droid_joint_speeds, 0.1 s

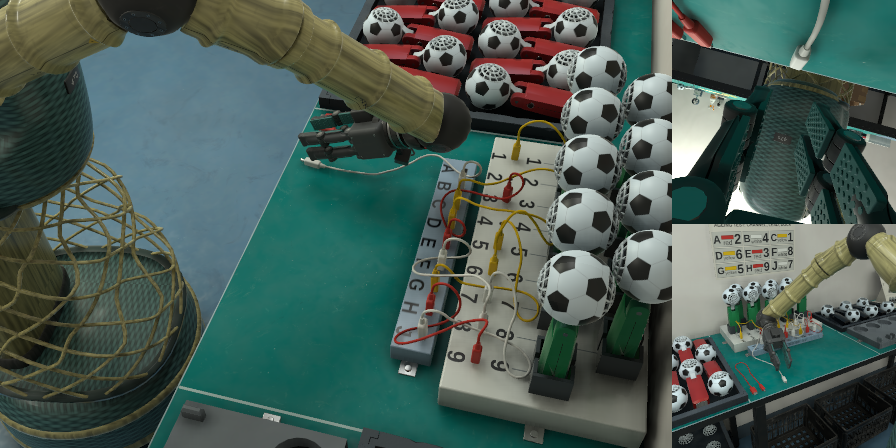R joints 124 14 21 87 8 -98 33, 650 -105 70, -85 33 -42, -36 -93 0, 32. Torso joints 517. Camera 798 -1071 889, -9 68 -73, 100 8 -5

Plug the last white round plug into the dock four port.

[-0.01, 0.00, 0.00, 0.00, 0.00, 0.00, -0.01, 0.71, -0.001]
